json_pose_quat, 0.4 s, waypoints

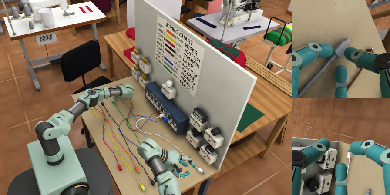R 536 -255 284, 70 -37 -62, -55 28 -79, 33, tips 0 -26 152, 20 11 146, -20 12 146. L 600 645 30, 1 77 -63, 1 63 78, 23, tips 0 14 146, 20 -11 146, -20 -12 147. Base. Camera 35 -682 1287, 39 63 -68, 86 -51 2
{"right": {"position": [0.536, -0.255, 0.284], "rotation": [0.225, -0.466, 0.768, -0.376], "gripper": 0.033, "thumb": [0.000, -0.026, 0.152], "index": [0.020, 0.011, 0.146], "middle": [-0.020, 0.012, 0.146]}, "left": {"position": [0.600, 0.645, 0.030], "rotation": [0.004, 0.009, 0.903, 0.429], "gripper": 0.023, "thumb": [0.000, 0.014, 0.146], "index": [0.020, -0.011, 0.146], "middle": [-0.020, -0.012, 0.147]}, "base": [0.000, 0.000, 0.000]}

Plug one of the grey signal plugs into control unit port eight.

{"right": {"rotation": [0.225, -0.466, 0.769, -0.376], "thumb": [0.000, -0.027, 0.152]}, "left": {"position": [0.600, 0.659, 0.021], "rotation": [0.005, 0.010, 0.903, 0.429], "middle": [-0.020, -0.012, 0.146]}}
